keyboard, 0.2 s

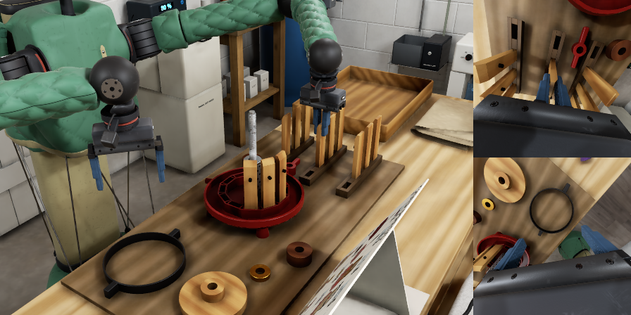R -229 533 874, 0 100 0, -98 0 -19, 110. L 207 627 1253, 0 100 0, -81 0 58, 11. Camera 1629, -2 49 87, 100 3 0

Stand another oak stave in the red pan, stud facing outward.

L> a4 r26 x11
